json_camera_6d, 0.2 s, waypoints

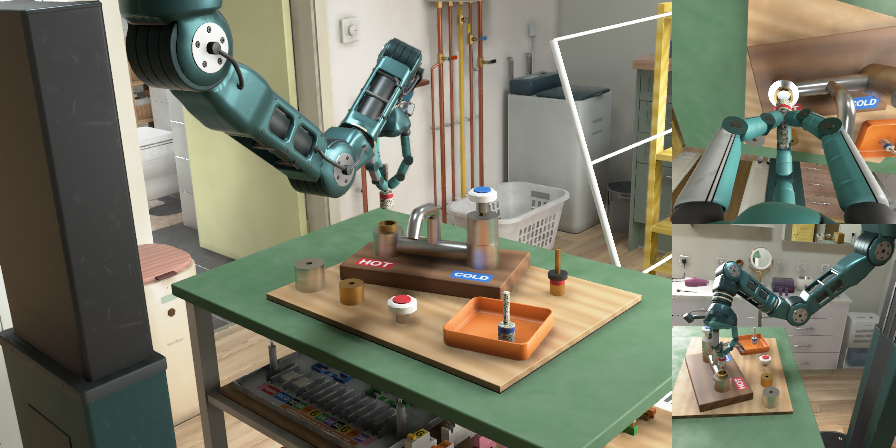R 94 -81 1594, 6 94 32, 42 27 -87, 4, tips 0 -10 152, 8 5 152, -9 5 152. Base. Camera 631, -6 -94 -32
{"arm": {"position": [0.094, -0.081, 1.594], "rotation": [0.905, -0.192, 0.380, 0.421, 0.269, -0.866], "gripper": 0.004, "thumb": [0.000, -0.010, 0.152], "index": [0.008, 0.005, 0.152], "middle": [-0.009, 0.005, 0.152]}, "base": [0.000, 0.000, 0.000]}

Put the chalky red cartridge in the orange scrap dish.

{"arm": {"position": [0.095, -0.108, 1.578], "rotation": [0.919, -0.182, 0.350, 0.389, 0.276, -0.879], "gripper": 0.000, "thumb": [0.000, 0.002, 0.145], "index": [-0.008, -0.005, 0.141], "middle": [0.007, -0.004, 0.141]}, "base": [0.000, 0.000, 0.000]}
